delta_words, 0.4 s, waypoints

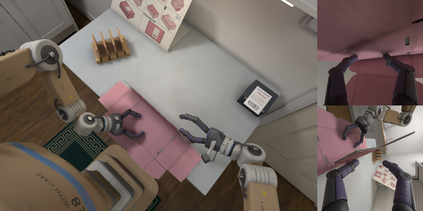R 113 658 165, -80 32 51, -9 -90 42, 58, tips 0 -35 146, 0 39 146. L -51 814 205, 78 61 16, -20 0 98, 62, tips 0 40 146, 0 -39 147. Base. Camera 1670, 4 94 34, 100 -4 0

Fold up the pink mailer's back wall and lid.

R left 41 down 71 away 11 tipaway 6 ccw 8 tipright 12 open 4t500496501i500500500 L down 10 away 1 tipleft 1 open 1t500501501i500501501 B500500500
